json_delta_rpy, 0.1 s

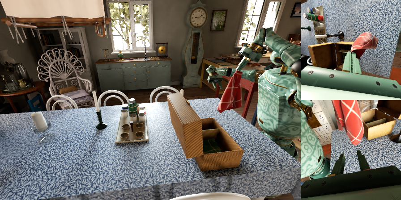R 494 -123 234, -16 87 -47, 98 18 0, 35. L 463 109 450, 43 0 -90, -90 -1 -43, 1. Base. Camera 857 1073 683, 16 -88 -44, -99 -17 -3

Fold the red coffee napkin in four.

{"left": {"position": {"x": 1.2, "y": 0.2, "z": 0.8}, "rotation": {"roll": 0.0, "pitch": 0.0, "yaw": -2.1}, "grip": 0.00}}
